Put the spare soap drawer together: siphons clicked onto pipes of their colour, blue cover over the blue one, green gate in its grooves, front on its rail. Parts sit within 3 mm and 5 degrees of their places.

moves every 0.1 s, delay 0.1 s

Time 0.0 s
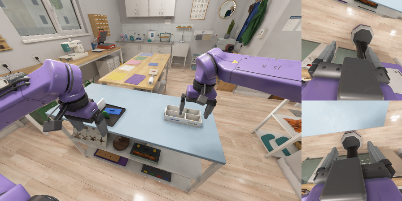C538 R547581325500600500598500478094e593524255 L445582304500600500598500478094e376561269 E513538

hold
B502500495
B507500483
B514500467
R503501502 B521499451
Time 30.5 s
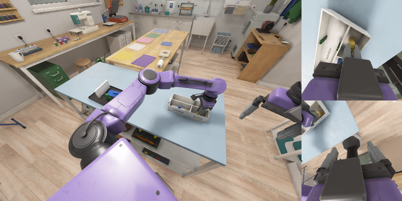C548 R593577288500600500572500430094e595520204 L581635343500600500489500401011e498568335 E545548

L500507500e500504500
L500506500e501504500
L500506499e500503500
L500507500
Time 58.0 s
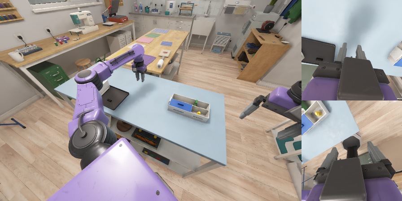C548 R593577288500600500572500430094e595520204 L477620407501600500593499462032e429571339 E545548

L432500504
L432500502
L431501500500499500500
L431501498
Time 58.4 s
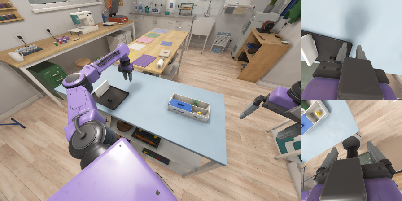C548 R593577288500600500572500430094e595520204 L450620409500600500593500463032e416572331 E545548

L431501496
L432501494
L432502492500499501500
L433504490
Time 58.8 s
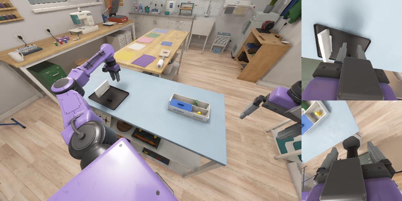C548 R593577288500600500572500430094e595520204 L426620408501600500593499464032e409574325 E545548

L435506490
L446509490
L459510492
L477508495
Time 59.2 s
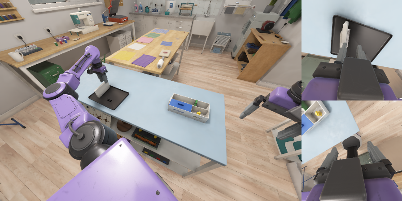C548 R593577288500600500572500430094e595520204 L407622404500600500594500465032e405575321 E545548

hold
hold
hold
hold
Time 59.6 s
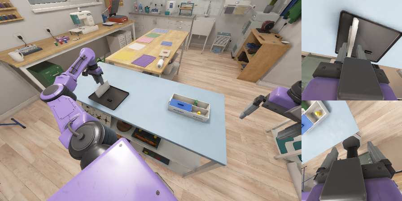C548 R593577288500600500572500430094e595520204 L401624403500600500593500465032e404576319 E545548

L500489500
L500478500
L501465500
L500463500
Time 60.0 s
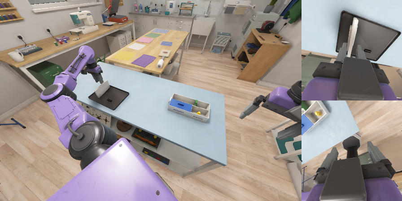C548 R593577288500600500572500430094e595520204 L401620403500600500593500464032e405576320 E545548

L500486500
L500515500
L499537500
L499544500
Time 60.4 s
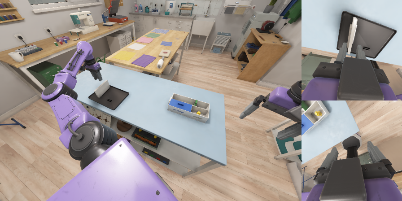C548 R593577288500600500572500430094e595520204 L401619403500600500594500465032e405575320 E545548

L499538499
L500529499
L500516499
hold
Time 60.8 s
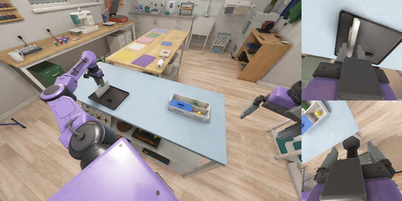C548 R593577288500600500572500430094e595520204 L400630403500600500594500465032e404576319 E545548

hold
L500500500500500500468
hold
hold
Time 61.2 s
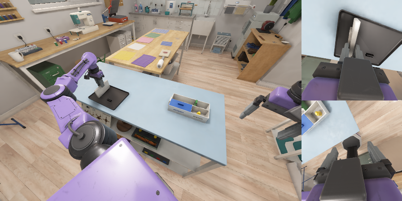C548 R593577288500600500572500430094e595520204 L400631403500600500594500465012e404576319 E545548

hold
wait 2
L500486500
L502471500500501500500
L510457501500506500500
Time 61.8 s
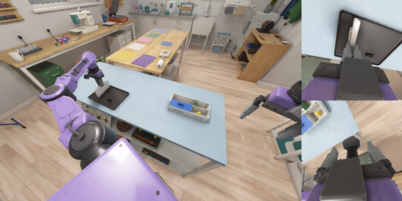C548 R593577288500600500572500430094e595520204 L400629403500600500594500465012e404576319 E545548

L520452502500512500500
L529458503500518500500
L533468504500522500500
L535479504500523500500
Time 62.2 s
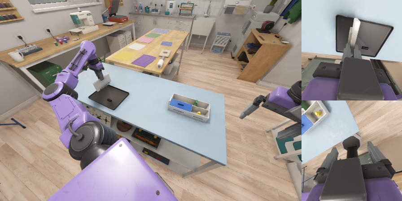C548 R593577288500600500572500430094e595520204 L407614404500600500587500451012e406575321 E545548

L536485503500524500500
L536489502500524500500
L536492501500524500500
L536494500500523500500
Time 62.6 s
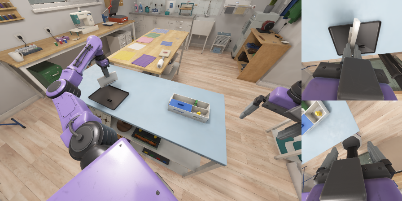C548 R593577288500600500572500430094e595520204 L419608405500600500569500428012e408574324 E545548

L536495500500523500500
L535496499499523500500
L535497499499523500500
L536497498500523499500
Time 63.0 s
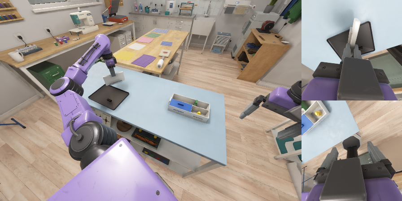C548 R593577288500600500572500430094e595520204 L432607405500600500547500412012e411573326 E545548

L536498497500523499500
L536498496500524499500
L535499496500524500500
L536499496500524500500
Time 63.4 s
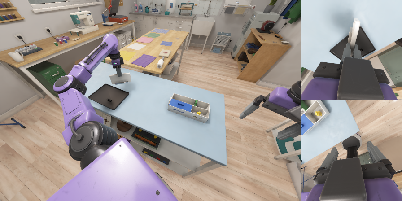C548 R593577288500600500572500430094e595520204 L444606405500600500520500402012e413572329 E545548

L535500495500523500500
L536499494500523500500
L535499494500523500500
L535499493500523500500e511500509
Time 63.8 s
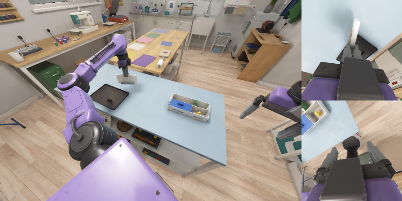C548 R593577288500600500572500430094e595520204 L457606403500600500491500400012e417571331 E545548

L535500493500523500500e511502508
L535500492500523499500
L535499491500523499500
L534499491500523499500
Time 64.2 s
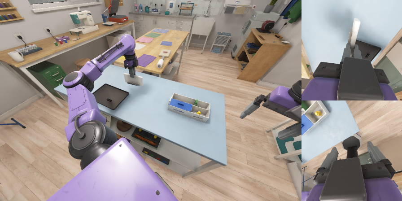C548 R593576288500600500572500430094e595520204 L469606401500600500464500407012e421570334 E545548

L534499490500523500500
L534499490500524500500
L534499489500524500500
L534499488500524500500
